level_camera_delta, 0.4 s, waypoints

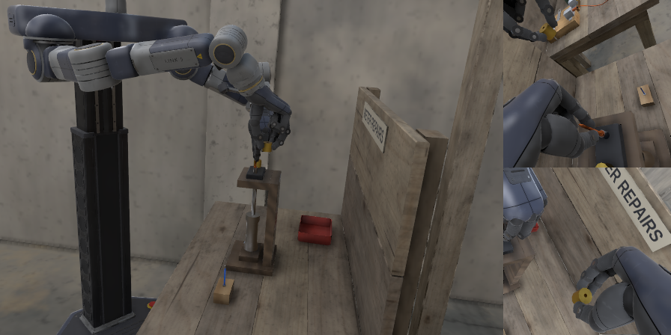R 50 229 925, 0 100 0, 90 0 44, 14, tips 16 32 124, 24 61 125, 6 61 126, -10 43 56, -22 42 51. L 33 308 1094, 0 100 0, -21 0 98, 0, tips 15 -38 125, 16 -55 126, 6 -43 74, -10 -40 66, -21 -39 60. Base. Camera 642, 2 30 95, 100 -6 0

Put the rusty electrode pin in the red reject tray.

R500500500500500500487t500515495i499494498m499491496r500500500l500500500 L500490501t501495499i501504499m500500497r500499497l500499497 B500500500
